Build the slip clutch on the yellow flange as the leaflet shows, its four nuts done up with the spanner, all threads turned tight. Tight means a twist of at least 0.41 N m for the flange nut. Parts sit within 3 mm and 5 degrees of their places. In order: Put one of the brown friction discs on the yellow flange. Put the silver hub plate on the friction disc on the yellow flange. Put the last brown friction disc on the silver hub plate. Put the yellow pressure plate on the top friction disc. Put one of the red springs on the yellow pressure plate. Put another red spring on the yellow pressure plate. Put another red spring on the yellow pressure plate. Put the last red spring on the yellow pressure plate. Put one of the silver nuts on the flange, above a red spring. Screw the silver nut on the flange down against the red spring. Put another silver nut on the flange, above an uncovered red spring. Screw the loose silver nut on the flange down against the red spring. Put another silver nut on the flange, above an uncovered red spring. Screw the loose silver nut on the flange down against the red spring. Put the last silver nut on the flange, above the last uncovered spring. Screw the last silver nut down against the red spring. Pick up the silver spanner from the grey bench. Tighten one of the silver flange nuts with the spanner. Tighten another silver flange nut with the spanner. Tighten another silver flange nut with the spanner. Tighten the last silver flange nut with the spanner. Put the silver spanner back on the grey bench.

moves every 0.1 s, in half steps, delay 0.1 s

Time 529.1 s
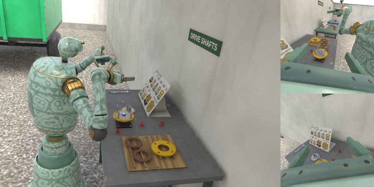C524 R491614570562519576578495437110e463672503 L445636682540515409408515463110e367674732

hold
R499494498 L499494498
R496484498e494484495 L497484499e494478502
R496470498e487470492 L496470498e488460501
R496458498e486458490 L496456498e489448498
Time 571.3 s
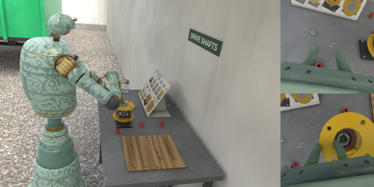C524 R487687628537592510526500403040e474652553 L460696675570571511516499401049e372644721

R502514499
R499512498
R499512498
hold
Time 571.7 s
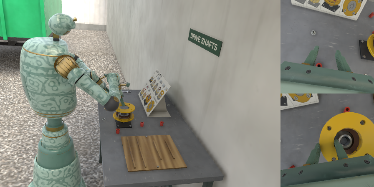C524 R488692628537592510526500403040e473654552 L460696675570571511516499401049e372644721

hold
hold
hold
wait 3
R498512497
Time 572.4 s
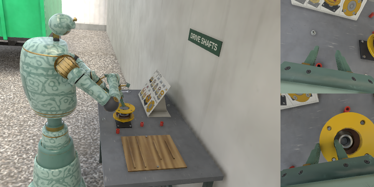C524 R488692629537592510526500403040e472654552 L460696675570571511516499401049e372644721

R498530497
R499536498
R499530498e487518499
R496522498
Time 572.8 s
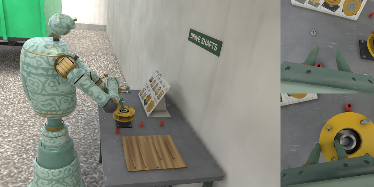C524 R488699628537592510526500403040e471656552 L460696675570571511516499401049e372644721

R496514498
R499504498
hold
hold
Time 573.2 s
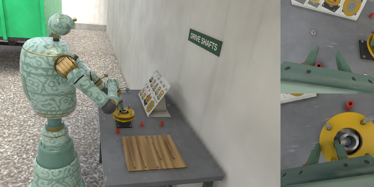C524 R488702628538592509526499403040e469658552 L459696675570571511516499401049e372644721

hold
hold
R501500497500500500510
R501500497500500500506
R501496497 L494500499500500500495
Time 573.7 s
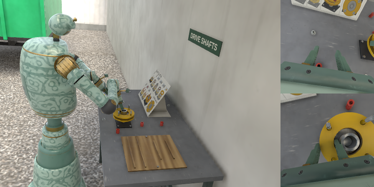C524 R488702629537592511526501403050e469658551 L459696675570571511516499401049e372644721

R499470498 L474502498500494500500
R498440501 L451504500500488500500
R498422501499498498500 L433508498500486500500
R498416501499496498500 L428516498500488500500
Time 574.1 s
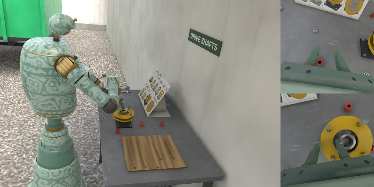C524 R488696628537592510526500403046e471656552 L454696675569571514520499402044e369646722

R502404506501488494500 L448524499500490500500
R504388512503480491500 L470530499500492500500
R502380518505472489500 L487520499
R500378522505468487500e530442516
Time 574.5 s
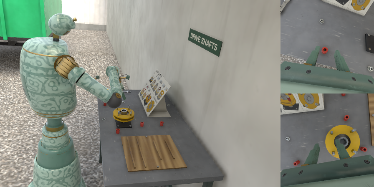C524 R488674630540590515534500406046e478647554 L443701675568571519528499404044e362650721

R497376524505466487500e526442521
R494376526506468488500e525438522
R492376527509470489500e523434523
R488376528509474489500e521430524
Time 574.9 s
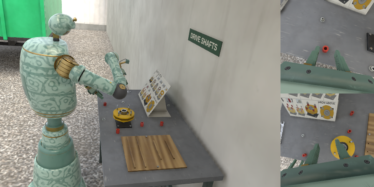C524 R487648635543585529556500417046e484633558 L442702675568571519528499404044e361651721

R484376526509478489500e518426526
R481376525512480489500e513426525
R478378525512482489500e508426526
R476384521512482489500e504418517
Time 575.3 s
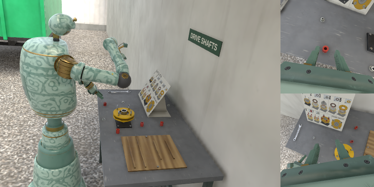C524 R484621641544579543570500429046e488617563 L442702675568571519528499404044e361651721

R476402519510482490500
R480428514512482492500
R488462508507488495500
hold
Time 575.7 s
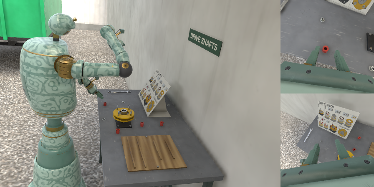C524 R479600645543572555579500439046e488604567 L442702675568571519528499404044e361651721

R500498500
hold
L500502500
L507520503
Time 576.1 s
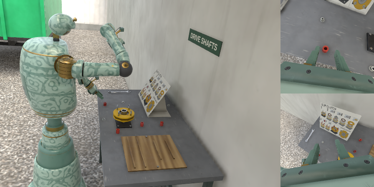C524 R478598645542571557580500440046e488604567 L442702675568571519528499404044e361651721

L516540506
L522548507
L522546507
L518538505
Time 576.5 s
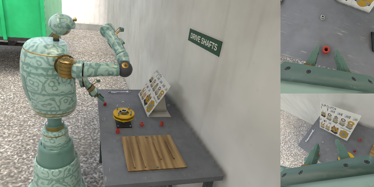C524 R479598645542571557580500440046e488604567 L446709676568571519528499404044e363652719

L512528504
L509520503
L508516502
L504510499
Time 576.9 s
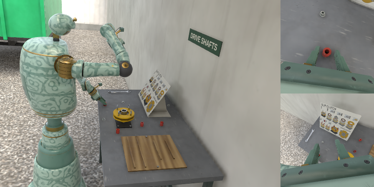C524 R479598645542571557580500440046e488604567 L449716677568571519528499404044e365654717

L500504500500500500476
hold
hold
hold
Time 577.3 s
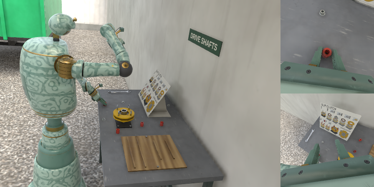C524 R479598645542571557580500440046e488604567 L450718677568571519528499404023e366655716

L500498500
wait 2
L500478500
L499456498
L503444493500504500500
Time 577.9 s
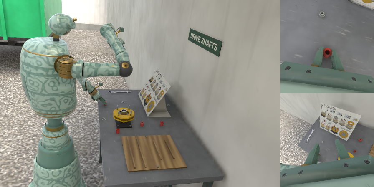C524 R479598645542571557580500440046e488604567 L450715677568571519528499404023e365654717

L508438483500508500500
L517432461500514500500
L526428439502518499500
L530434421500522500500
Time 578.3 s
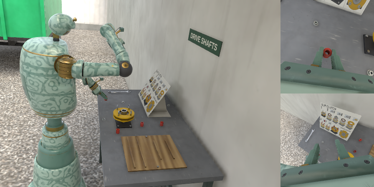C524 R478598645542571557580500440046e488604567 L452701671569571514521499402023e368650719

L535440410500524500500
L539446405500524500500
L539452405500524500500
L540454402500524500500
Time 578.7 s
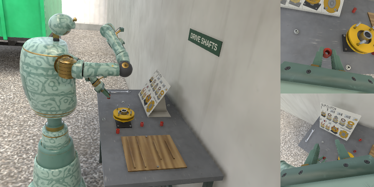C524 R479598645542571557580500440046e488604567 L460688652570571502503499400023e382649714

L537458402499524498500
L534466409499524498500
L531474418500522500500
L521488439500520500500
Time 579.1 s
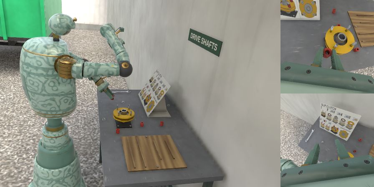C524 R479598645542571557580500440046e488604567 L468680632570571489485500401023e397646704

L513502459499516498500
L505506482
hold
hold
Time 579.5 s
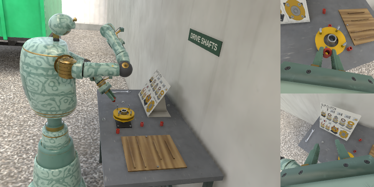C524 R479598645542571557580500440046e488604567 L471680624569570483476499403023e402644699

L500498500
L503500498
L518502495
L533506492
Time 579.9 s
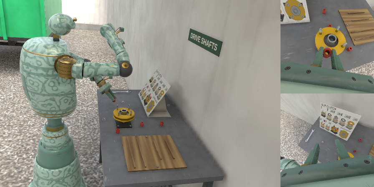C524 R479598645542571557580500440046e488604567 L472681624569570483477499403023e402644699

L535514491
L527520493
L514520495
L502518499
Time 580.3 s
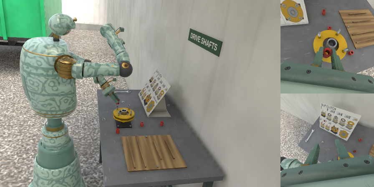C524 R479598645542571557580500440046e488604567 L479684622569571483477499403023e405644695

L498518501
L498522501
L500530500
L499538498
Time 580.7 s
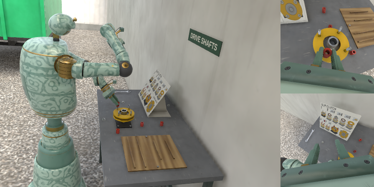C524 R479598645542571557580500440046e488604567 L479689622569570483477499403023e404646694

L497534499
L497526499
hold
L500502500
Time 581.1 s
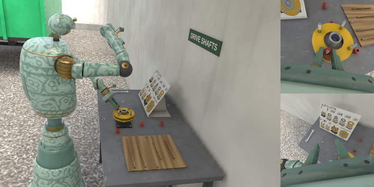C524 R479598645542571557580500440046e488604567 L479696622569570483477499403023e403649693

hold
hold
L499500498500500500510
hold
hold
